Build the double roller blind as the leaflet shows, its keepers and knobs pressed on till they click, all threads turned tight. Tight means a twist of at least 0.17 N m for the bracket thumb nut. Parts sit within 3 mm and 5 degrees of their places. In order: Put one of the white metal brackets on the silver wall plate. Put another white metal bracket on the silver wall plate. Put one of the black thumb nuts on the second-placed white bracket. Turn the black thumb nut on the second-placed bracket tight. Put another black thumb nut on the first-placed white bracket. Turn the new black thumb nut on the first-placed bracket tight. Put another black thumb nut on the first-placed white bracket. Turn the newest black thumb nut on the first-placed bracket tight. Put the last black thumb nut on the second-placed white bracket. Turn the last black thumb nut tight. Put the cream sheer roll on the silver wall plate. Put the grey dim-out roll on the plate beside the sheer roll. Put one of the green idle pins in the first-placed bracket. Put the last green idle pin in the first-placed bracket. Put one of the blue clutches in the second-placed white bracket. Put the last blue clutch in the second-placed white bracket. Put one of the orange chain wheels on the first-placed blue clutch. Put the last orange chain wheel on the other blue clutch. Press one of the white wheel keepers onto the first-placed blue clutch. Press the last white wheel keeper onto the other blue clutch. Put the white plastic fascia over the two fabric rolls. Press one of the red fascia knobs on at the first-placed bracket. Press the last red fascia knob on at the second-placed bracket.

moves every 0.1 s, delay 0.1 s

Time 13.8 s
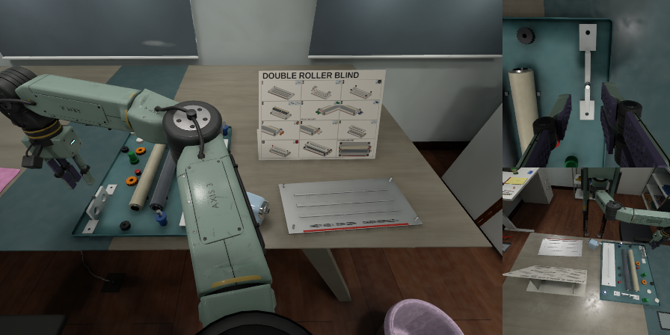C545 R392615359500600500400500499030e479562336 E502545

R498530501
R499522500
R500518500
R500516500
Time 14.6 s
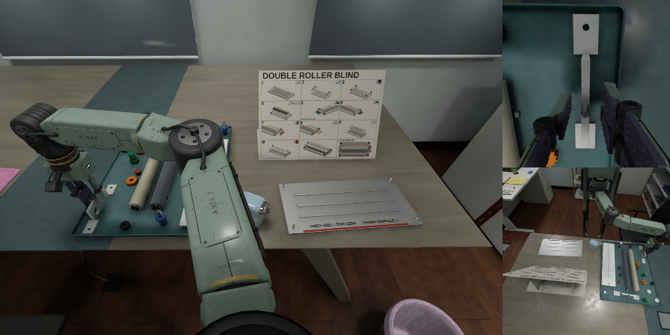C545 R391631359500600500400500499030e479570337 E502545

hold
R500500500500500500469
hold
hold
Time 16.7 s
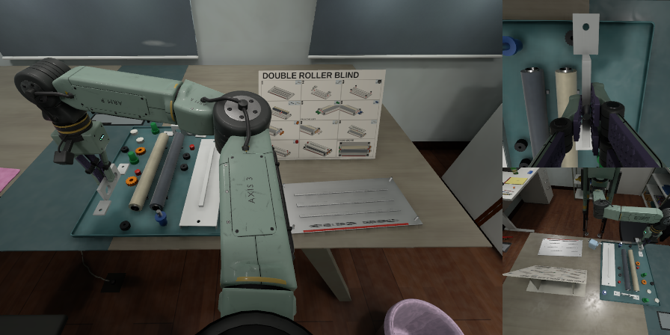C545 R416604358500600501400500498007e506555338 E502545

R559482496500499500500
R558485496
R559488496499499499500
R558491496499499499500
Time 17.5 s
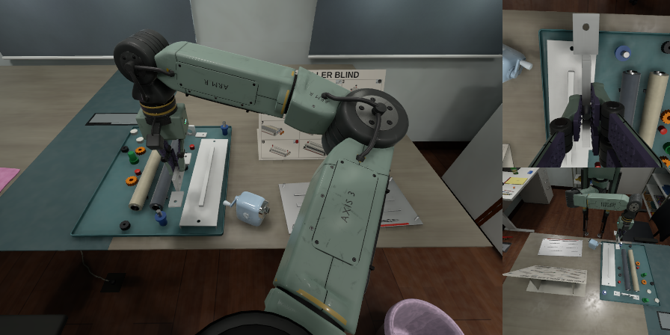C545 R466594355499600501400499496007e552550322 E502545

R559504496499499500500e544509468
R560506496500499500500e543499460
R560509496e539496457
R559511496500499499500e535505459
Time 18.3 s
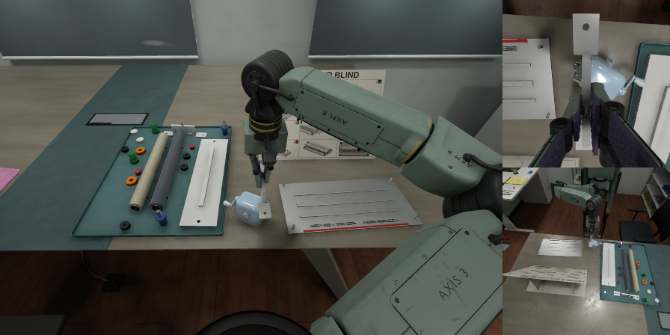C545 R515604351499600501400499493007e583559289 E502545

R549528497500499499500
R547529497
R536523498
R523515499
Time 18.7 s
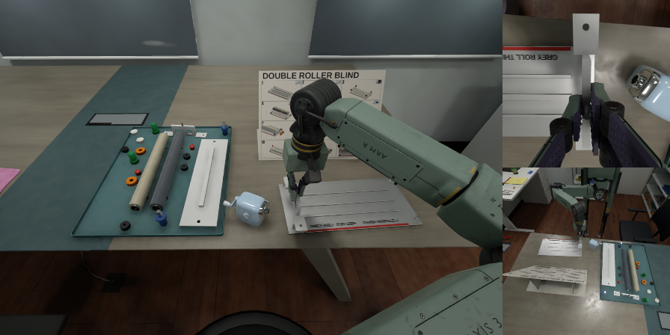C545 R535616350499600500400499492007e589567276 E502545

R511507499
hold
hold
hold
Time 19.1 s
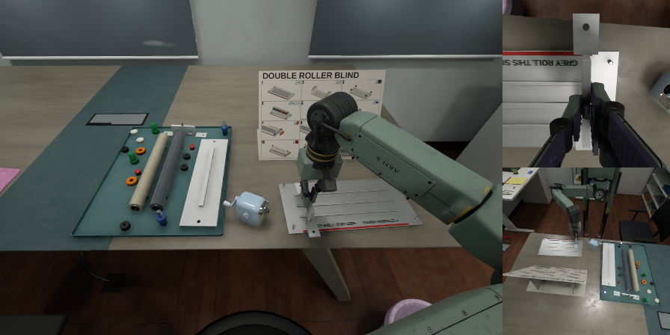C545 R540619350500600501400500492007e590568275 E502545

hold
R491502509
R483506519
R477509525
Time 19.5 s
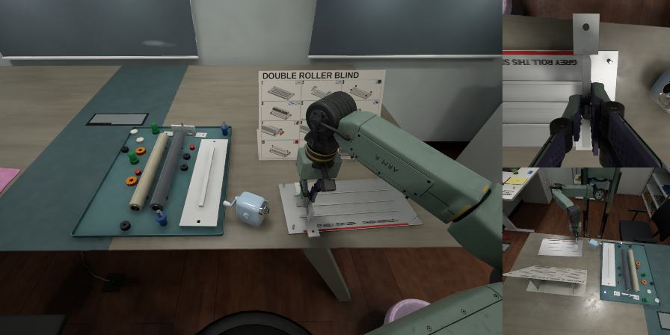C545 R537619352500600500400500492007e588569280 E502545

R479510523
R486511515
R494512506
R499508501
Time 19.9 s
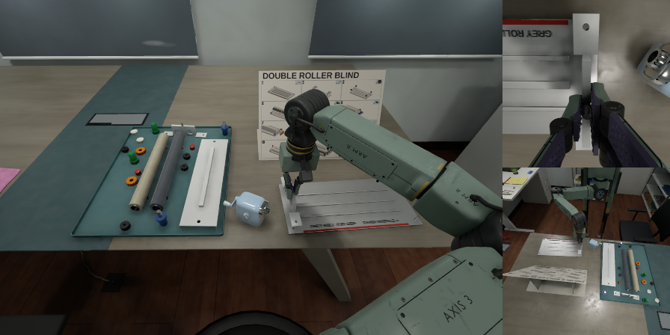C545 R530624360500600500400500492007e585570288 E502545

hold
hold
hold
R500501500
R500503500
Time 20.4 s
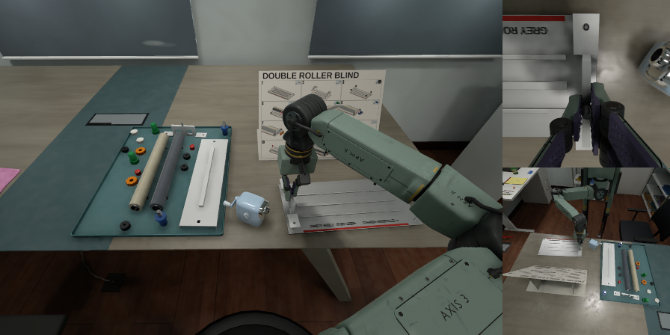C545 R530625360500600501400500492007e585571288 E502545

R500505500
R500506500
R500506500
R500505500
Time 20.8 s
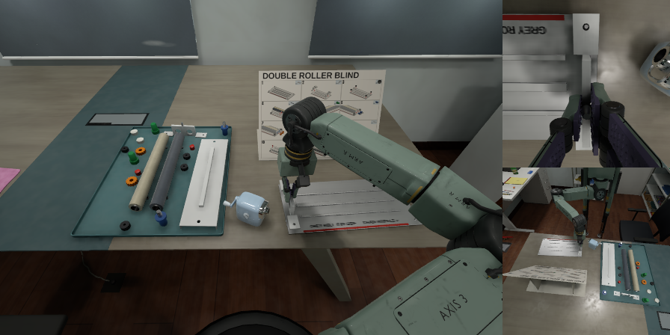C545 R530628360500600500400500492007e585572288 E502545

R500505500
R500505500
R500505499
R500505499
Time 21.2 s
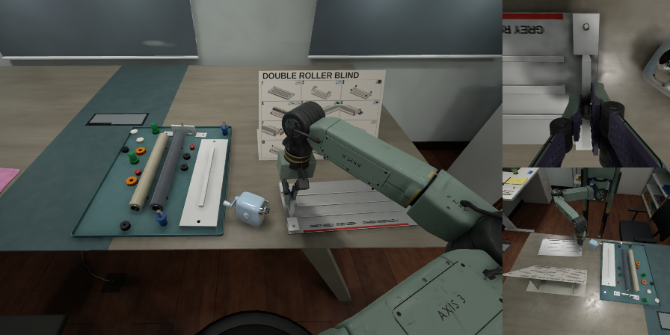C545 R530630360500600500400500492007e585573288 E502545

R500504500
hold
hold
R500500500
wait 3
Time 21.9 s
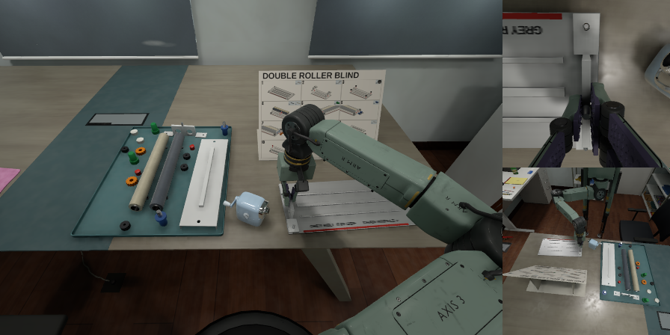C545 R530631360500600500400500492007e585573288 E502545

R500500500500500500512
hold
hold
hold
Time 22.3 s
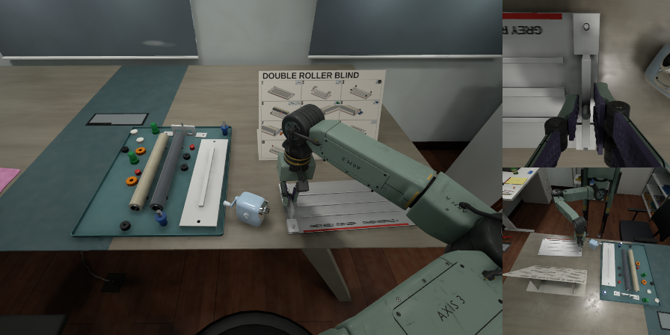C545 R530631360500600500400500492020e585573288 E502545

hold
hold
R500489500
R498477501500501500496
R492471504500504500500
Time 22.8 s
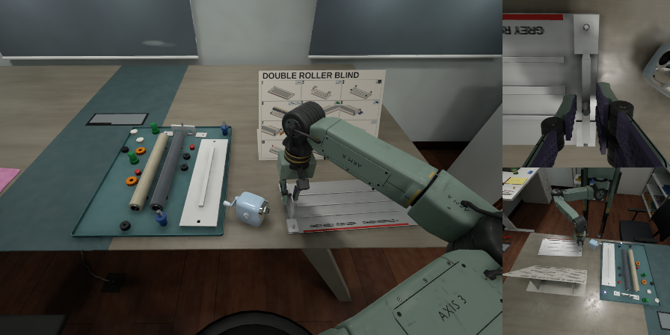C545 R530627360500600501400500493019e585571288 E502545

R484471508500509500500
R471476516500517500500
R457481522500525500500
R449486524500528500500
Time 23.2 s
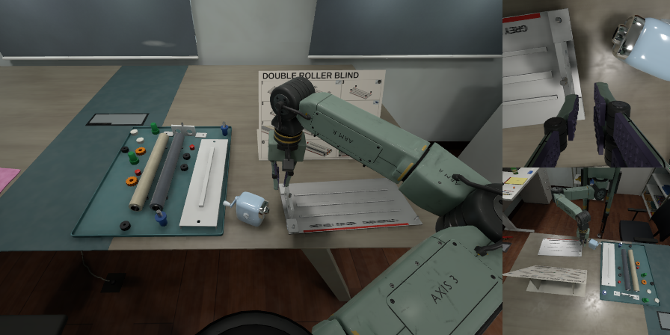C545 R518616366500600501401500516016e578564299 E502545

R449489523500528501500
R447491523500528501500
R447493522500528500500
R445496520501528500500
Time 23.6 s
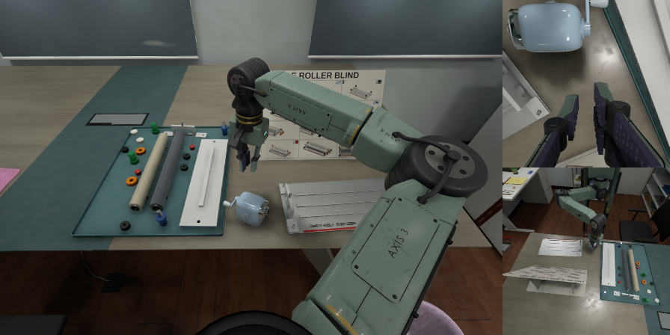C545 R496612376500600500416500555016e563559316 E502545

R445497518501528501500
R444498518501528501500
R444500517500528500500
R443502515500528500500
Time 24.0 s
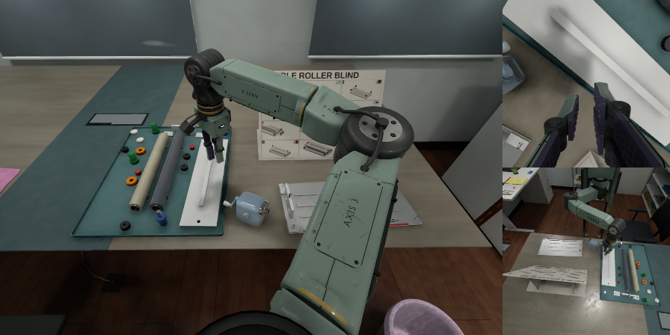C545 R472611384500600500445500584016e543556329 E502545

R445503513501527500500
R445504511501526500500
R444507510501526501500
R444510509501526501500
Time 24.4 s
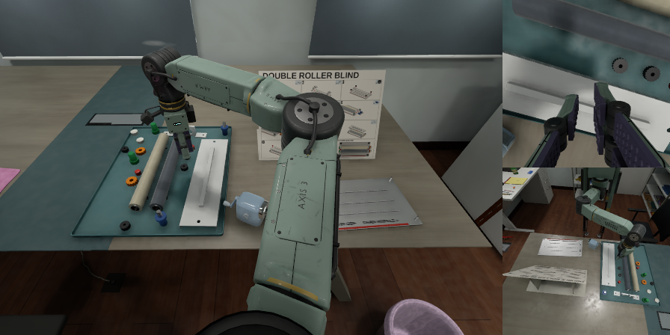C545 R448613389500600499481501598016e522556337 E502545

R449511508501524500500
R460509506501519500500
R475507504501512500500
R489504502501506501500
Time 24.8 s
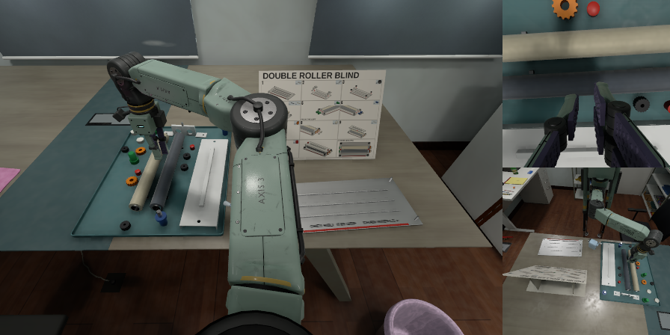C545 R431616391500600500509500600015e504558339 E502545

hold
hold
R500500500
hold
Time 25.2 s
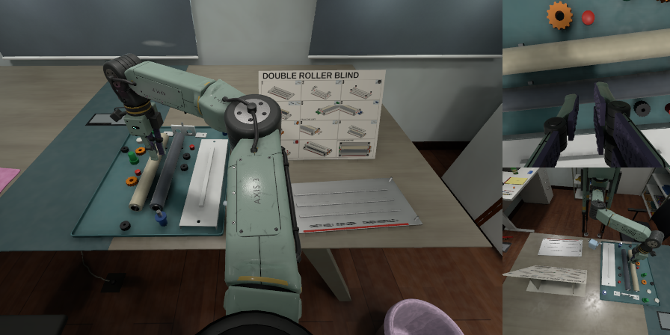C545 R430617391500600500511500599015e504559339 E502545

B507499501
B518496502
B531493503
B543491503
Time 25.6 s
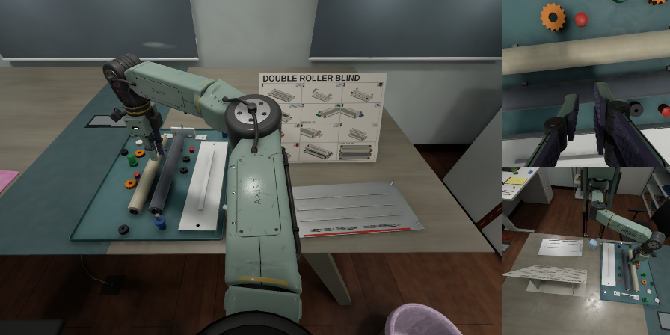C545 R430617391500600501511500599016e504559339 E502545

B553489504
B558488505
B562487506
B562488506
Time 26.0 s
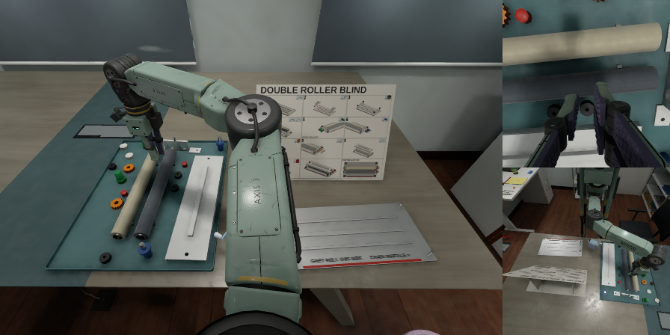C545 R430617391500600500511500599016e504559339 E502545

B560488506
B554489505
B547490504
B536492503
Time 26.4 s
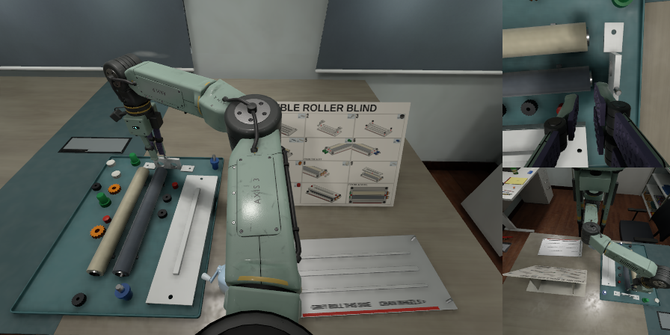C545 R430617391500600500511500599016e504559339 E502545

B524495503
B511498502
hold
hold
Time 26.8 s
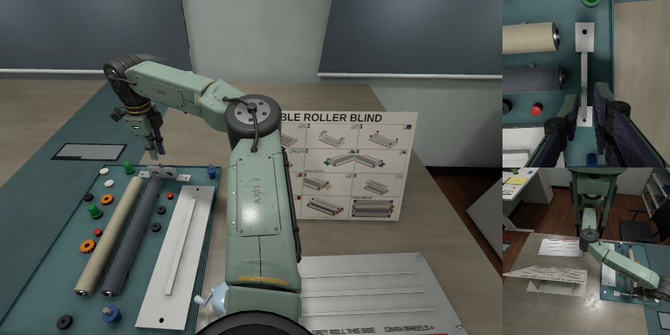C545 R430617391500600500511500599016e504559339 E502545

hold
hold
hold
R500500500
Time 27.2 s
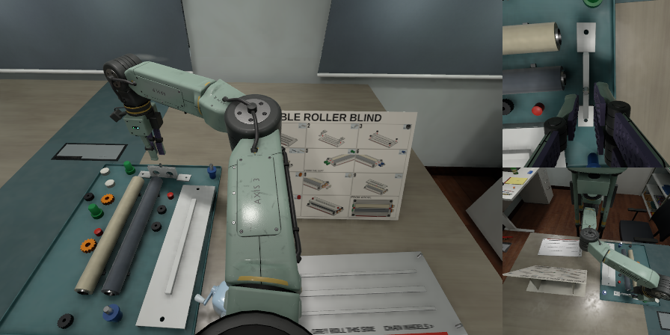C545 R430617391500600500511500599015e504559339 E502545

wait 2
R501510500
R501520499
R501522500
R501517500
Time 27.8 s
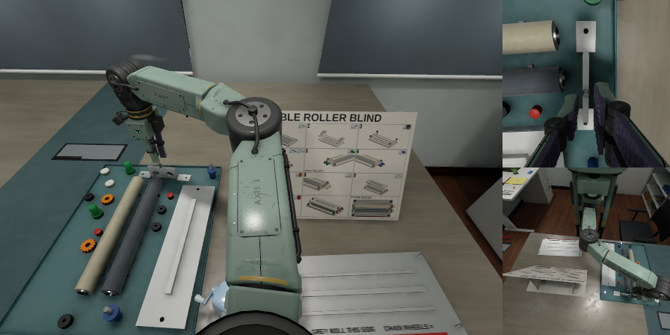C545 R430622391500600500511500599016e505562339 E502545

R500516500
R500516500
R500516500
R500513500
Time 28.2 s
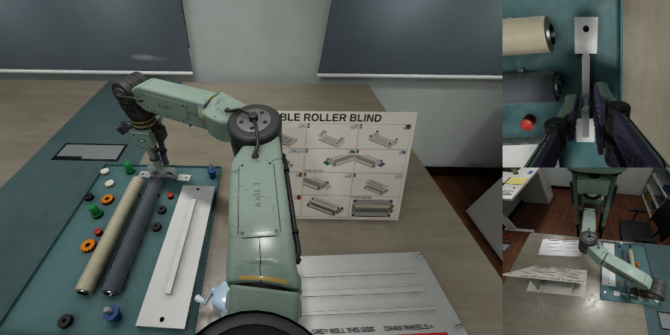C545 R430629391500600500511500599016e505565340 E502545

R500508500
R500503500
hold
R500500500500500499484
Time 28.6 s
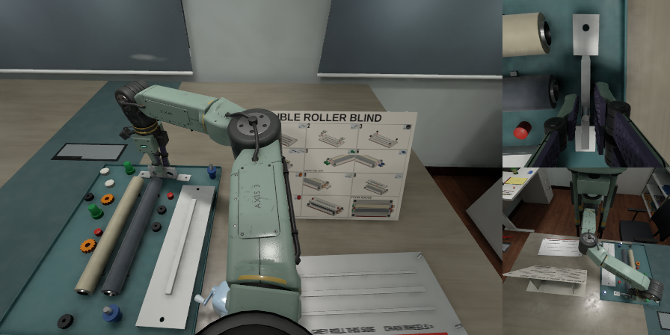C545 R430632391500600500511500599015e505566340 E502545

hold
R500499500500500500500
hold
hold
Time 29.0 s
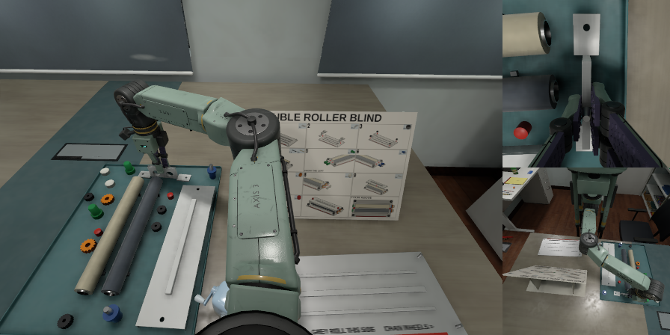C545 R430632391500600500511500599008e505566340 E502545

hold
hold
hold
R500488500
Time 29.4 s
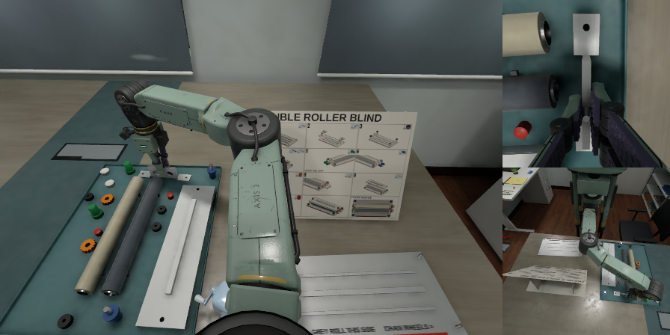C545 R430632391500600500511500599007e505566340 E502545

R501476499500501500500
R504468496500502500500
R510469491500505500500
R522471481500511500500
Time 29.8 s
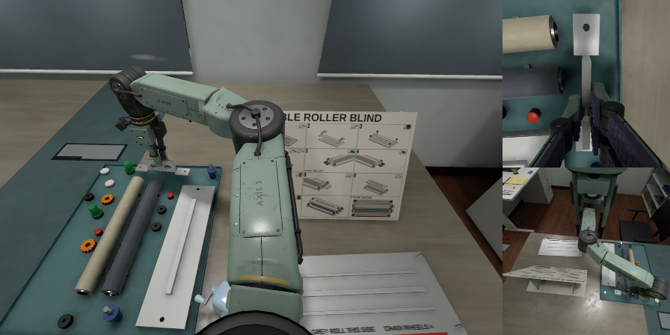C545 R432620389500600501514499599007e508560339 E502545

R533473472499516500500
R539477467499518500500
R541480464499520500500
R542483462499521500500
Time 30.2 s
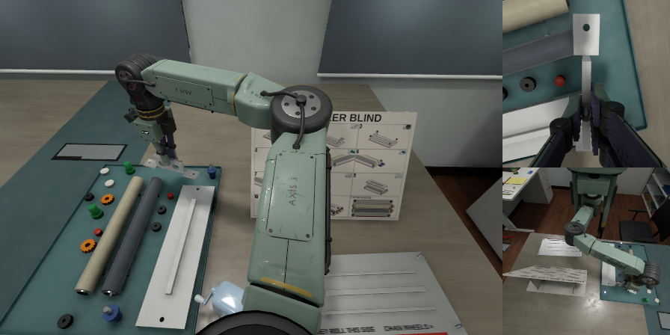C545 R448610376500600502539499592007e528551334 E502545

R542485462498521500500
R542488463498521499500
R544489462498522499500
R543491462498521500500e545503473
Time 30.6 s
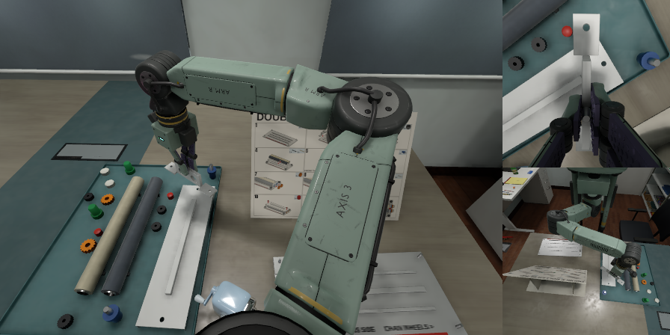C545 R465605360500600501565499576007e548544322 E502545

R544493462499521500500e545507470
R544496462499522500500e542502465
R544498461499522499500
R542502462499521499500
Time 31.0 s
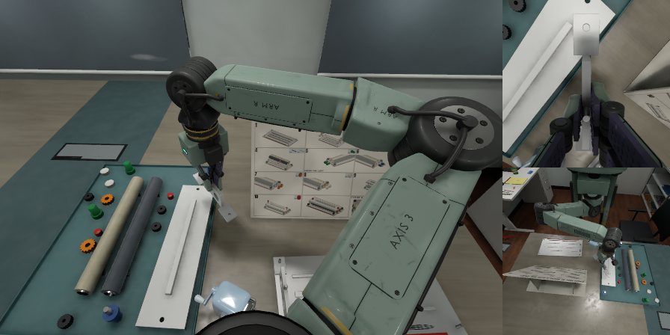C545 R484603344500600501586499552007e567545307 E502545

R539505465498519500500
R531505473498515500500
R520503483499510500500
R509502492
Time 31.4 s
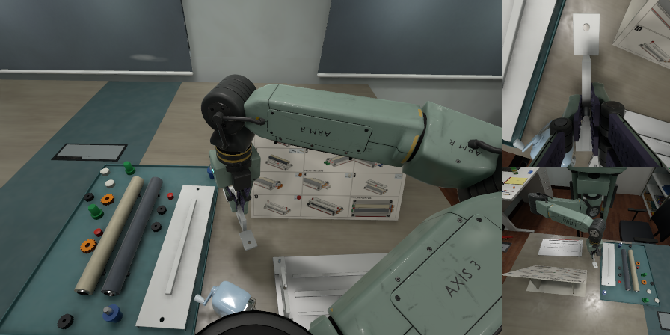C545 R497605332500600500595500532007e577544292 E502545

R503501498500502500500
hold
hold
B499500499
B493499490
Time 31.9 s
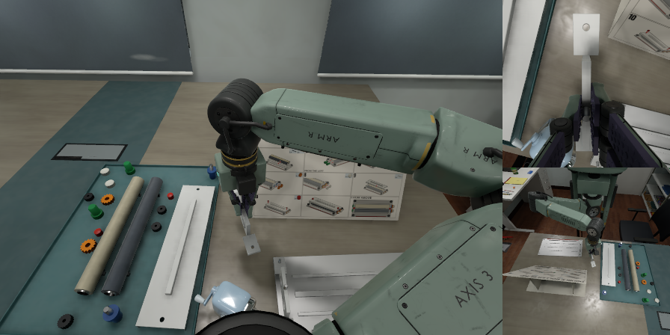C545 R498605332500600500595500530007e578544290 E502545

B483499474
B473498457
B465498444
R500499499500500500500 B460498438
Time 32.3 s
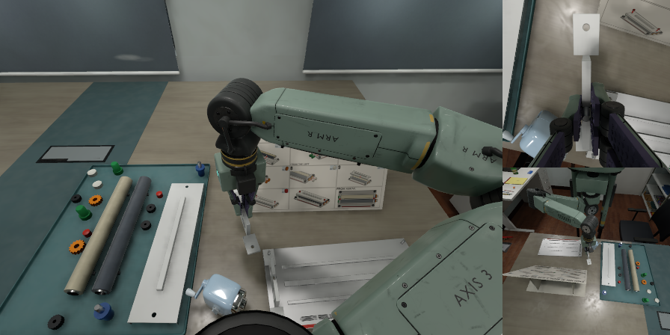C545 R498605332500600500595500530007e580544287 E502545

B461499440
B468499450
B478499464
B490499483
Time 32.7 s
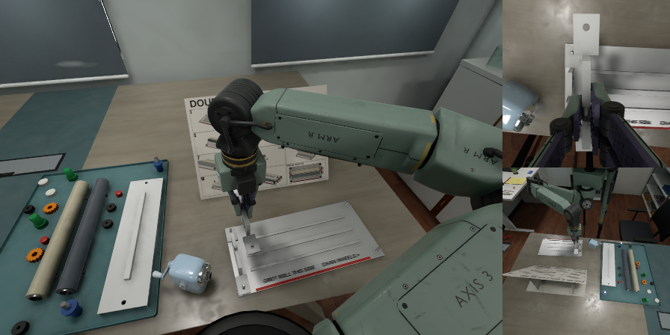C545 R498605332500600500595500530007e579545289 E502545

hold
hold
hold
hold
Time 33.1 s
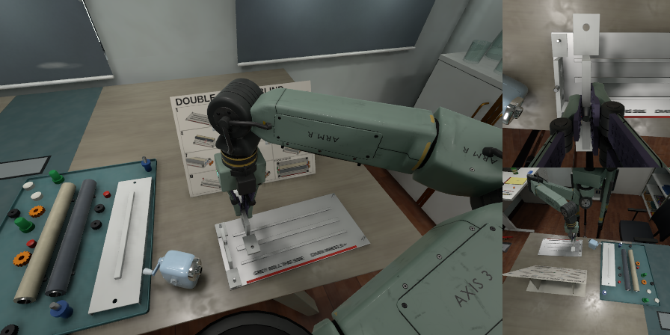C545 R498605331501600499595500530007e578544291 E502545

hold
hold
R512502505
R525505511
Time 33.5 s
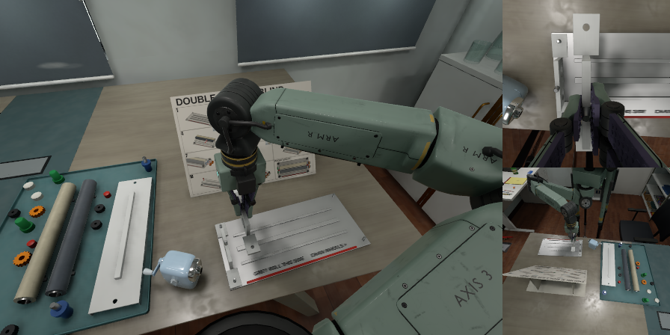C545 R500605332501600500595499530007e579545290 E502545

R538509516
R545510520
R549511522
R549511522
